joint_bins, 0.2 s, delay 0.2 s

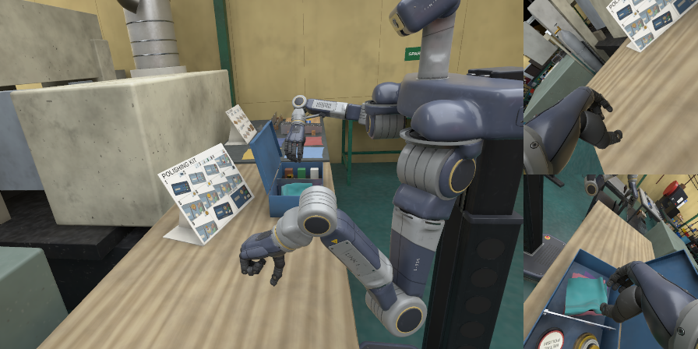R joints 88 85 -80 73 119 -100 -89, 367 -460 206, -1 0 -100, 19 98 0, 34, tips 15 22 124, 21 71 125, 4 72 125, -12 72 122, -28 74 109. L joints 34 18 -10 125 33 -105 -24, 419 246 162, 10 -4 -99, -93 34 -11, 25, tips 15 -19 125, 15 -75 126, 6 -43 74, -10 -40 66, -22 -39 59. Torso joints 597. Base. Camera 299 776 603, 18 -92 -35, -98 -16 -8

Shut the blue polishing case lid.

131 136 128 132 132 134 141 104 128 128 128 128 128 128 128 128 128 128 128 128 128 128 128 132 120 132 132 134 133 121 188 128 132 127 128 125 127 128 128 128 128 128 128 128 128 128 127 128 128 128
